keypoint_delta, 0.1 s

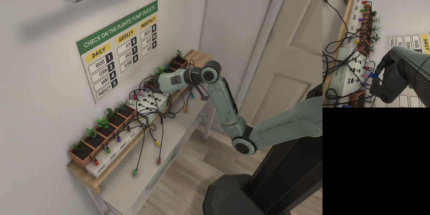R 2 633 734, -34 69 63, -92 -11 -38, 0, tips 22 41 129, 25 67 131, 8 53 82, -13 50 73. Base. Camera 884, 0 72 70, 100 0 0

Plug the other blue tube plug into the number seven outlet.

R478516510480462525481463523t501510496i502491495m500500500r500500500 B500500500
